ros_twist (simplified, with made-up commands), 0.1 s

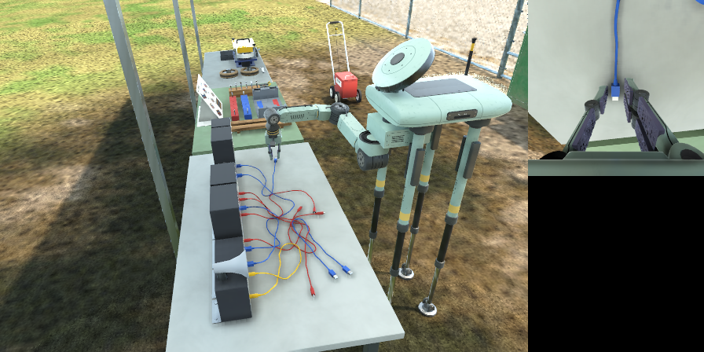R 630 -347 870, -3 -15 -99, 98 -21 0, 26. Base. Camera 831 1345 1808, -7 -85 -53, -99 12 -7

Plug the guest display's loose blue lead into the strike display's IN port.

twist: {linear: {x: -0.003, y: -0.001, z: -0.092}, angular: {x: 0.00, y: 0.00, z: 0.00}}
gripper: {position: 0.026}
cmd_vel: {linear: {x: 0.000, y: 0.000}, angular: {z: 0.00}}
